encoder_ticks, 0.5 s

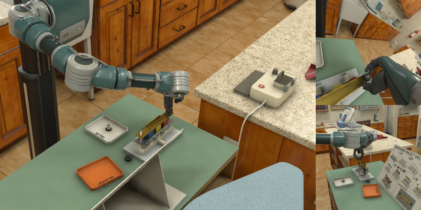R joints 84 14 -97 62 129 -75 -87, 539 68 961, -4 2 -100, -60 80 4, 28, tips 14 25 124, 24 68 125, 7 69 125, -10 42 59, -22 40 54. Torso joints 747. Base. Camera 1312 -1154 2045, -45 67 -59, 81 59 5
3007,2211,942,2758,3513,1189,1056,28,14,25,124,24,68,125,7,69,125,-10,42,59,-22,40,54,747,0,0,2048

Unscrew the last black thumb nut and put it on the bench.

3120,2350,775,3081,3323,1671,1739,29,14,25,124,24,69,125,7,69,125,-10,41,65,-22,40,59,747,0,0,2048
